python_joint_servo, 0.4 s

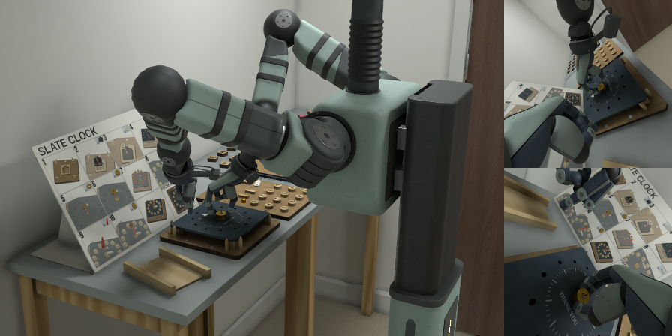R joints 124 0 45 129 43 32 13, 404 -27 51, -1 0 -100, 96 26 -1, 17, tips 12 25 103, 20 55 105, 5 54 104, -8 36 47. L joints 131 44 38 129 20 -2 -77, 407 110 111, 1 0 -100, -42 91 0, 0, tips 18 -37 67, 14 -41 105, 5 -36 62, -8 -34 55. Torso joints 717. Base. Camera -424 1337 741, 45 -83 -34, -88 -48 0
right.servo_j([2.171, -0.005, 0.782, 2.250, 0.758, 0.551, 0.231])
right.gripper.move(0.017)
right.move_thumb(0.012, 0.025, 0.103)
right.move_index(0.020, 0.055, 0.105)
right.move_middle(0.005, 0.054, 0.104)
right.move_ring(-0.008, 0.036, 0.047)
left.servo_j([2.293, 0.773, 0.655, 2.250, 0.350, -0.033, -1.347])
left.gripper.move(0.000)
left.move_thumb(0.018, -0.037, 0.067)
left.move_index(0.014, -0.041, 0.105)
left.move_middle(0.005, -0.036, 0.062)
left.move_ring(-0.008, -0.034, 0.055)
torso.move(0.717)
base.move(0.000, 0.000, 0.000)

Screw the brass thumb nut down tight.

right.servo_j([2.109, -0.212, 0.937, 2.115, 1.205, 0.269, 0.955])
right.gripper.move(0.004)
right.move_thumb(0.012, 0.026, 0.103)
right.move_index(0.020, 0.056, 0.105)
right.move_middle(0.005, 0.054, 0.105)
left.servo_j([2.293, 0.770, 0.657, 2.249, 0.351, -0.033, -1.344])
left.move_index(0.014, -0.040, 0.105)
left.move_ring(-0.008, -0.034, 0.056)
